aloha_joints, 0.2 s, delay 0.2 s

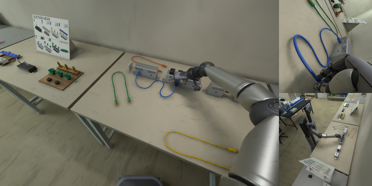R joints 106 48 58 66 -38 -46 -73, 629 -232 897, 22 -4 -97, 43 90 6, 5, tips 14 28 104, 19 44 105, 1 49 106, -9 37 46. Torso joints 714. Base. Head 0 49. Camera 132 -2 1384, 66 0 -75, 0 -100 0
[1.843, 0.838, 1.017, 1.144, -0.665, -0.802, -1.275, 0.07, 0.014, 0.028, 0.104, 0.019, 0.044, 0.105, 0.001, 0.049, 0.106, -0.009, 0.037, 0.046, 0.714, 0.000, 0.000, 0.000, 0.002, 0.850]

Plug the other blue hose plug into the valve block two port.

[1.836, 0.827, 1.020, 1.120, -0.657, -0.815, -1.280, 0.31, 0.013, 0.017, 0.105, 0.020, 0.059, 0.106, 0.005, 0.061, 0.105, -0.008, 0.035, 0.054, 0.714, 0.000, 0.000, 0.000, 0.003, 0.850]
